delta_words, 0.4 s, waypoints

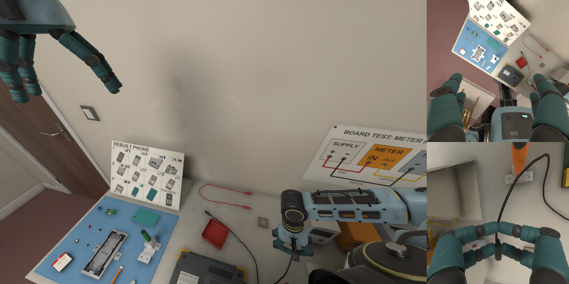R 275 607 167, 20 95 -22, -92 26 30, 0, tips 19 -5 108, 19 7 108, -19 11 108, -19 -10 107. L -256 79 267, 0 100 0, 94 0 34, 112, tips 19 66 131, 19 -66 131, -19 -66 131, -19 66 131. Base. Camera 1542, 0 61 79, 100 0 0

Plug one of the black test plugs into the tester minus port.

R right 118 down 19 near 21 tipnear 9 cw 16 tipright 4t500507494i500487489m500488491r500512492 L right 0 B500500500
